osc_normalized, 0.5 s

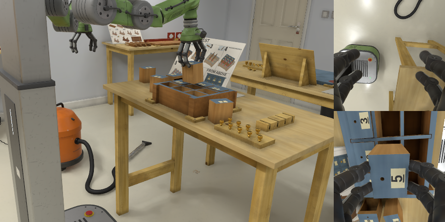R 535 -127 194, 9 -6 -99, -100 4 -9, 49, tips 18 -32 146, 18 33 146, -18 33 146, -18 -32 146. L 325 511 176, 0 0 -100, 100 6 0, 87, tips 18 51 146, 18 -51 147, -18 -51 147, -18 51 146. Base. Camera -399 -1126 435, 59 74 -32, 79 -62 4

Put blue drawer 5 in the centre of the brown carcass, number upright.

[0.009, -0.029, -0.060, 0.000, 0.000, 0.035, 0.45, 0.000, 0.000, 0.000, 0.000, 0.000, 0.000, 0.000, 0.000, 0.000, 0.000, 0.000, 0.000, 0.000, -0.001, 0.000, 0.000, 0.000, 0.000, -0.38, 0.000, 0.000, 0.000, 0.000, 0.000, 0.000, 0.000, 0.000, 0.000, 0.000, 0.000, 0.000, 0.000, 0.000, 0.000]
